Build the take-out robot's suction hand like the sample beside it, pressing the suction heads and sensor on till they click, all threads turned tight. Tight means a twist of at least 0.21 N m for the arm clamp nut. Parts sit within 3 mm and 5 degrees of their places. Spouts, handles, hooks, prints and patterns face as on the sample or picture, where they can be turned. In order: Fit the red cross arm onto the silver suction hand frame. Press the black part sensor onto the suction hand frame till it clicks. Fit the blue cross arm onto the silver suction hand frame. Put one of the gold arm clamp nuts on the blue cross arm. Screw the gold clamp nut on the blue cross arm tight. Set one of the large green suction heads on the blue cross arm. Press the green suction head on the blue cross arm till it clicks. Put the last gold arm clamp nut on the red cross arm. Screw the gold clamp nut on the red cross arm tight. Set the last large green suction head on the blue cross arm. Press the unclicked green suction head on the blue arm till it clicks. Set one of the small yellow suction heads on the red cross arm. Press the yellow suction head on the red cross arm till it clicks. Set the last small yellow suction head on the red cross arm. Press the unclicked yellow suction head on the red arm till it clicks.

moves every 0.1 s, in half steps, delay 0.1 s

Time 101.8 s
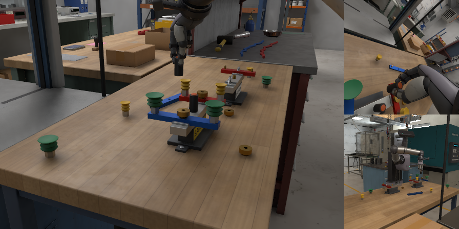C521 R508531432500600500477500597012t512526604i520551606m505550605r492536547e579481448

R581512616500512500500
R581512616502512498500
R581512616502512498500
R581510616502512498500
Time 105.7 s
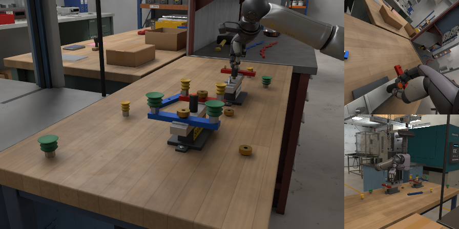C521 R551548496499600503497497600012t512526604i520551606m505550605r492536547e621528448

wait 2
R498504498
R498508498
R500512498
R500514498
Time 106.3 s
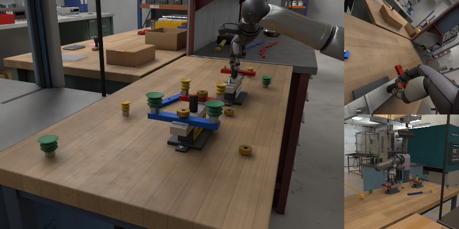C521 R551550496499600503497497600012t512526604i520551606m505550605r492536547e621528448

R500514498
R500514498
R500514498
hold
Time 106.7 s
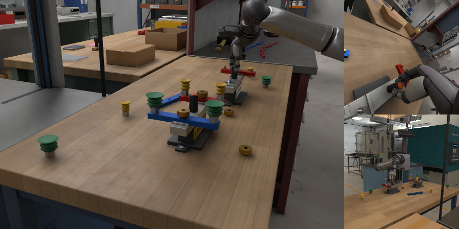C521 R551551496499600503497496600012t512526604i520551606m505550605r492536547e622529448

hold
R498516500
Rt504534482i497481492m499482491
R498520500t506541474i496476488m499478487
R498524500t506542473
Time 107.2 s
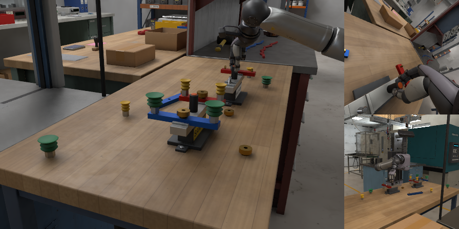C521 R551551496499600504497496600011t512526604i519551606m505550605r492536547e622529448

R498526498498500498500i497475487m498478486
R498528500i495477488m499477486
R498532500t508541473i495476488
R498534500
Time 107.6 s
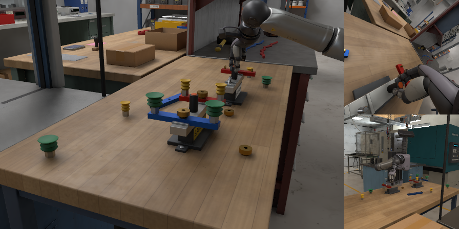C521 R551551496499600505497495600010t512527603i521550605m505550605r492536547e622529448

hold
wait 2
R498516500t506536479i495479490m499480489
R498500500t505533482i496481491m500482490
R498494500t505530485i496482492m499483491
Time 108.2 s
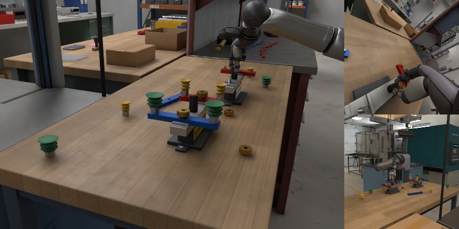C521 R551551496499600504497496600010t512527603i521550605m505551605r492536547e622529448

R498492500t504528487i496483493m499484492
Rt505527488i498484494m500485493
Rt503527489i494487495m498486493
Rt503526489i496485494m502490495
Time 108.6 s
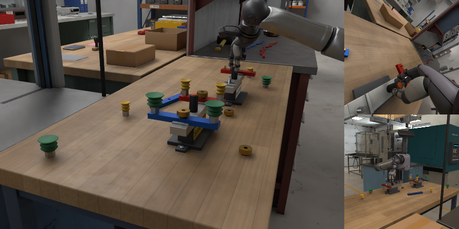C521 R551551496500600503497497600010t512526604i521550606m503548605r492536547e622528448

Rt502525490i496485494m501490495
hold
hold
R498498498500500500500
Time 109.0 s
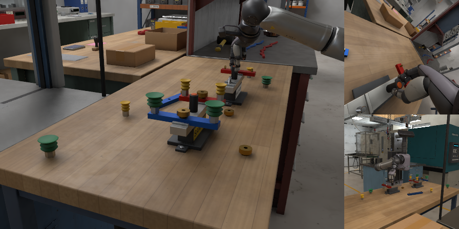C521 R552551496500600502497498600011t513526604i521551606m505548605r492536547e622528448

hold
hold
hold
hold
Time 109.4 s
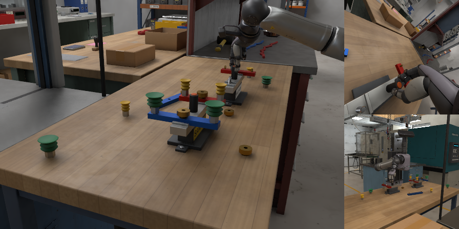C521 R552551496500600502497498600011t513526604i521550606m505548605r492536547e622528448

R498498498
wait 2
Rt500518494i498490497m500493497
R495498497t500506499i499497499m500498499
Rt500499500i500501500m500501500
Rt500498500i499502500m500502500
Rt501497500i500503500m500503500
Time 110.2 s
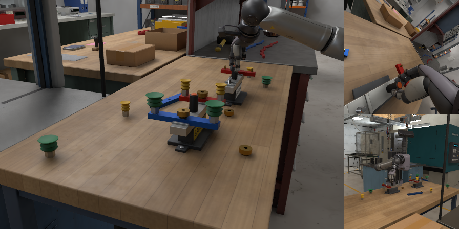C521 R551550496500600502497498600015t513524604i521552606m505550606r492536547e622528448

Rt500496500i500505500m500505500
Rt500495500i499507499m500508499r500499504
Rt500498500i499505499m500507499
Rm500504500r500499504
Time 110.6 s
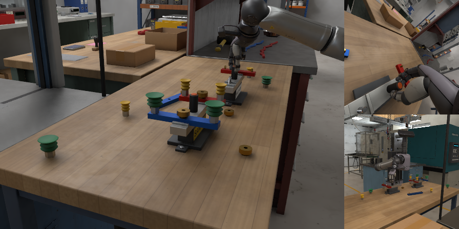C521 R551550496500600502497498600026t513520604i520558605m505558605r492535549e622528448

Rt500501500i499500500m500501500r500499505
Ri500499500
Rm500499500r500499504
R498498498
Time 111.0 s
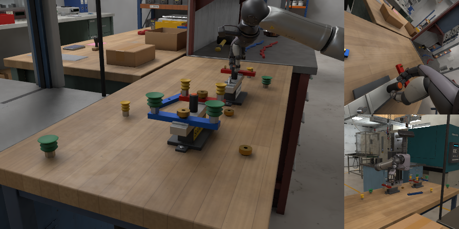C521 R551550496500600502497498600025t513520604i520558605m505558605r492533555e622528448

hold
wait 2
R498484498500496500500t500495500i500505500m500505500
R493470497500490500500t500493500i500508500m500508500
R474464492500480500500t500493500m500507500
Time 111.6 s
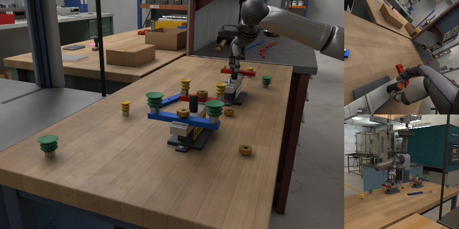C521 R551549496500600502496498600029t513519604i520560605m505560605r492533555e621528448

R455466487500470500500
R434480483500462500500
R423496479500458500500
R417510478498456500500
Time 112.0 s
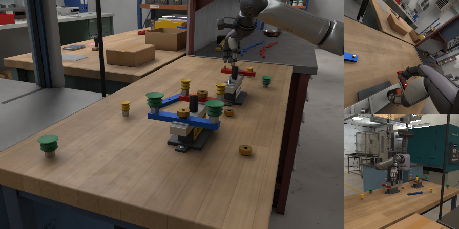C521 R544545494500600502480498598040t513513604i520566605m505566605r492533555e618523451

R415518478498454500500
R417522478498454500500
R417524478500454500500
R417528478500454500500
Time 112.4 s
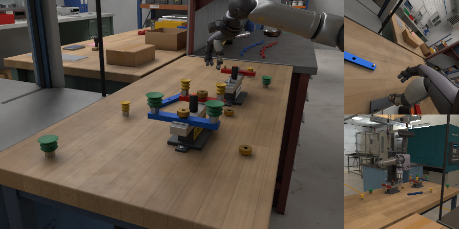C521 R530548491499600501456499590040t513513604i520566605m505566605r492533555e613517453

R417528478500454500500
R419530479498454500500
R421530479498454500500
R430530482498458500500
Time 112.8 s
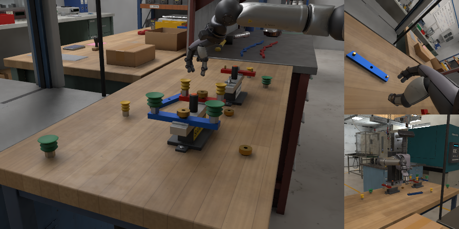C521 R516553487500600500432500574040t513513604i520566605m505566605r492533555e606508455

R440528484500466500500
R453526486500476500500
R463526488
R478520492
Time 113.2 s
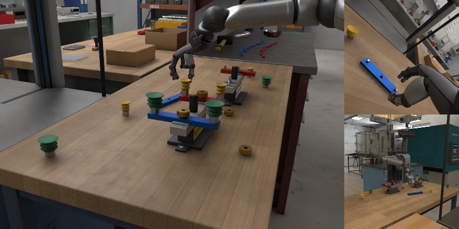C521 R507558485500600500422500562040t513513604i520566605m505566605r492533555e599502456

hold
R495502497
hold
hold
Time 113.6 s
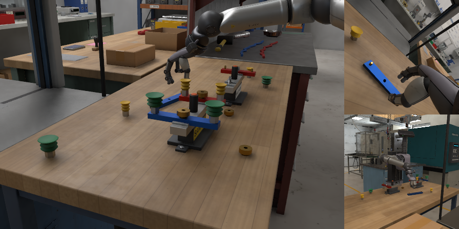C521 R506560485500600500421500562040t513513604i520566605m505566605r492533555e597501455

hold
R491508495
R481518493
R472534489
R467544487
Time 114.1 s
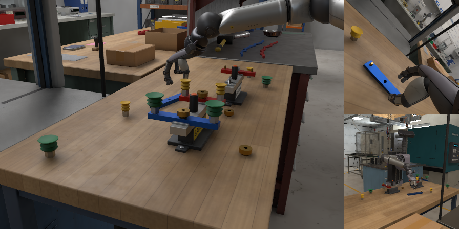C521 R504561484500600500421500562040t513513604i520566605m505566605r492533555e594500455

R472550489
R481548493
R491540495
R497530496
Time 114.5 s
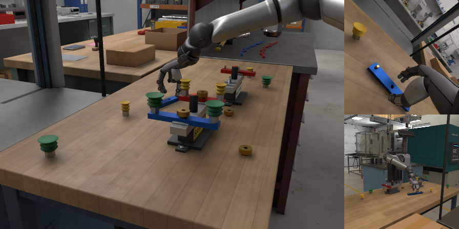C521 R500570483500600500421500562040t513513604i520566605m505566605r492533555e587499455

R500518498
hold
hold
hold
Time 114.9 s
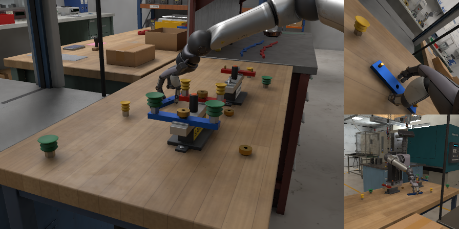C521 R500572483500600500421500562040t513513604i520566605m505566605r492533555e586499455

hold
Rt500505500i500496500m500496500
R501498496t500513500i500488500m500488500
Rt500513500
Rt500506500i500494500m500494500
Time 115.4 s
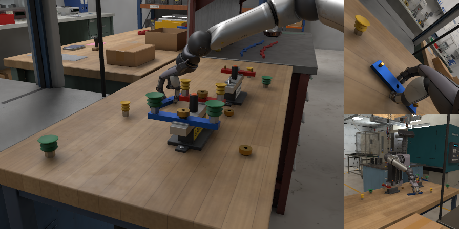C521 R500572483500600500421500562021t513522605i520556605m505556606r492533555e586499455

R500500498t500505498i499499499m500499499r500500499
Rt501513496i499495498m500495497r500500498
Rt502521492i498491497m500491496r500500497
hold
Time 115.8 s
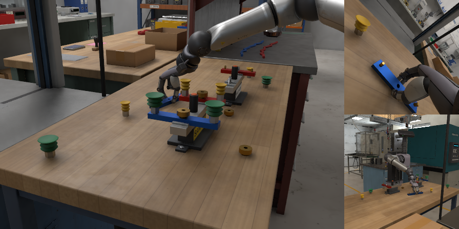C521 R500573483500600500421500562019t513524604i520556605m505556605r492533554e586499455

Rt502520493i499490497m499490496r500500498
Ri499489497r500500498
Rr500500498
Rr500500498
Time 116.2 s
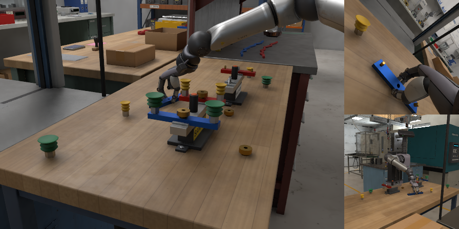C521 R500573483500600500421500562018t513525604i520556605m505556604r492533551e586499455

R502494498
R502482498500504500500r500500498
R502464498500510502500
R502446498500522502500
R506434497502532500500r500501499
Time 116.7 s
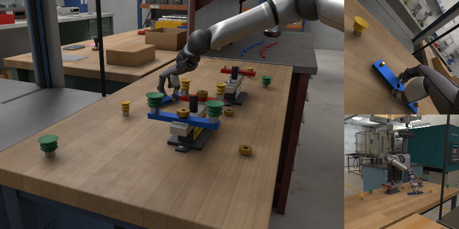C521 R500569483500600500424500565019t513525604i520556605m505556604r492533549e588498455

R511426496502542500500
R517424495500548500500
R530424495500552500500
R542430495500552500500t501519493r500501499
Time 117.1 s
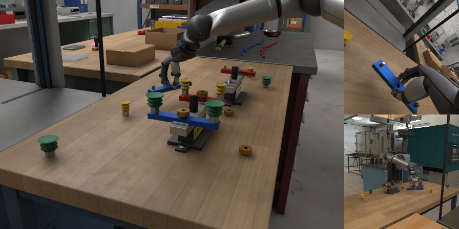C521 R502557482500600500442500582019t513525604i520556605m505556604r492534548e589495454

R554438493500552500500
R561448491500552500500
R570458492500552500500
R574468491500552500500
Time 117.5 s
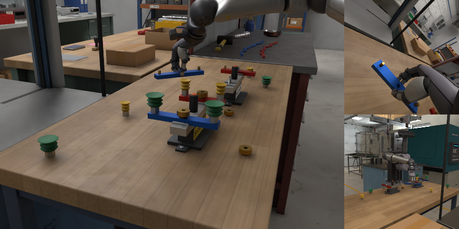C521 R511549482499600500468500595018t512525604i520556605m505556604r492535547e595495455

R578478491500552498500
R580484490500554498500
R581490490500554498500
R581492490500552498500
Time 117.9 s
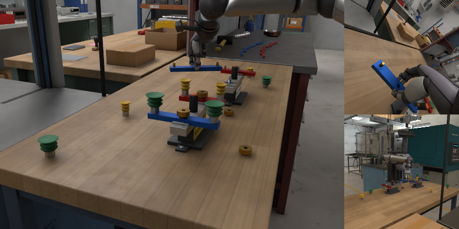C521 R522546481499600500493500600018t512525604i520556605m505556604r492535547e601500455

R581496490500552500500
R578496491500550500500
R572498492500546498500
R561502491500540498500
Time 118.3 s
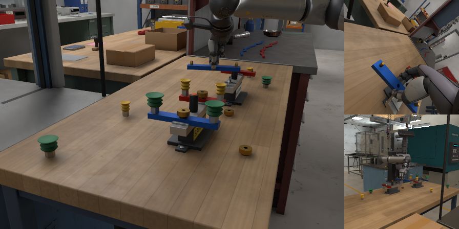C521 R535545480499600500521500598018t512525604i520556605m505556604r492535547e607507455

R552508493500528498500
R544512495e525544494
R530510495e521532494
hold
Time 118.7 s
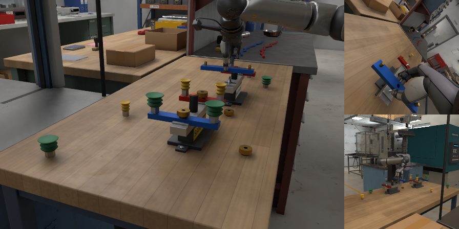C521 R544547479500600500536501593018t512525604i520556605m505556604r492535547e611514454

hold
R502498498
hold
hold
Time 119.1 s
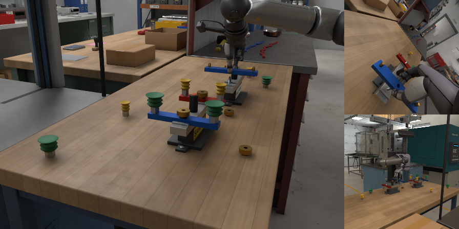C521 R545547479500600500536500593018t512525604i520556605m505556604r492535547e611515454

hold
R500502498
R500508500500500502500
R500512500
R500512500
R500512498
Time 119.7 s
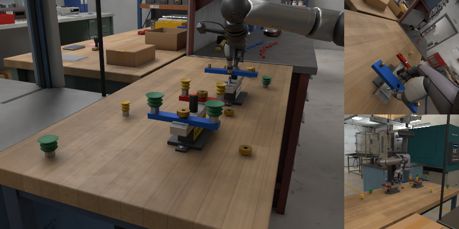C521 R545549479499600500536501593018t512525604i520556605m505556604r492535547e612516454

R500512498
R500510498
R500510498
R500510498
